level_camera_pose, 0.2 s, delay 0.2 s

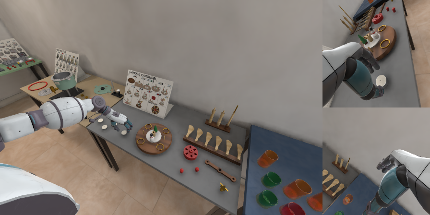R 555 224 297, 0 100 0, 31 0 95, 119, tips 21 -14 152, 30 130 154, 6 130 155. L -264 724 577, 3 100 5, -100 3 5, 49, tips 21 -23 153, 34 -93 155, 9 -93 155. Base. Head 18 42. Camera 1555, 0 67 74, 100 0 0
R639556324500600500531500595119t500500500i500500500m500500500 L434681394503600505400503505049t500500500i500500500m500500500 B500500500 E500500

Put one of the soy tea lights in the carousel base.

L434688394503600505400503505049
